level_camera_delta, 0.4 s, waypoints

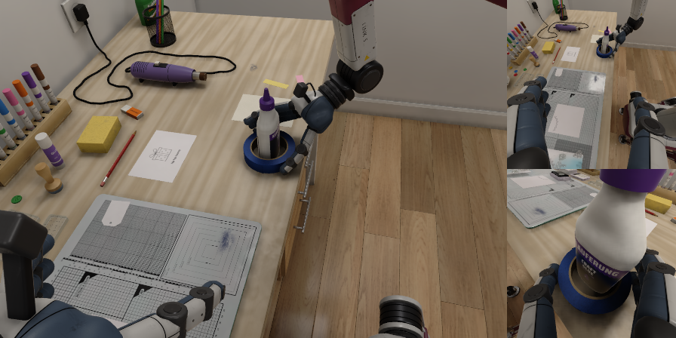R 2 572 587, -78 50 -37, -51 -17 84, 116, tips 0 -60 150, 23 74 147, 0 74 147, -23 68 149. L -131 293 145, 6 62 78, 99 8 -14, 126, tips 0 76 145, 23 -74 147, 0 -74 147, -23 -74 147. Camera 1362, -5 74 67, 100 7 0

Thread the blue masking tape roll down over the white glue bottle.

R548463523500500500510t500487496i500500500m500500500r500505498 L500500500
